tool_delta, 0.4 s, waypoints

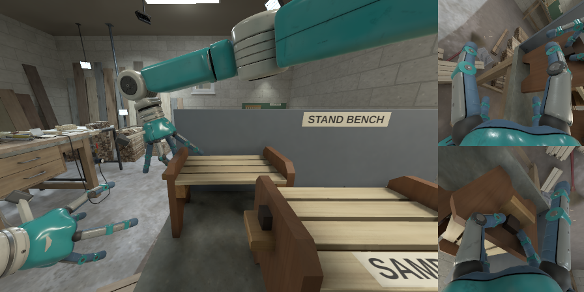R -131 155 390, 31 95 2, -2 -1 100, 30, tips 0 -21 122, 85 0 118, 0 22 122, -85 0 117. L -252 241 270, 24 40 88, 2 -91 41, 126, tips 0 73 123, 73 0 123, 0 -72 123, -73 0 123. Base. Head -35 15. Camera 329, 0 26 97, 100 0 0

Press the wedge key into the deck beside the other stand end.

R491498460500500500529t500485501i509500493m500514501r490500492 L500500500500500500499t500499500i500500500m500500500r499500500 B500500500
